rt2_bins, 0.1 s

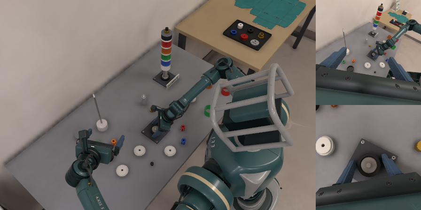R 473 -35 24, 38 33 -86, 64 -76 0, 69. L 425 282 407, 41 -80 -45, -89 -45 0, 110. Base. Camera -38 552 1239, 39 -47 -79, -77 -64 0

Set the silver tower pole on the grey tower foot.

0 124 124 135 127 129 130 95 127 130 118 129 129 130 0 128 128 128
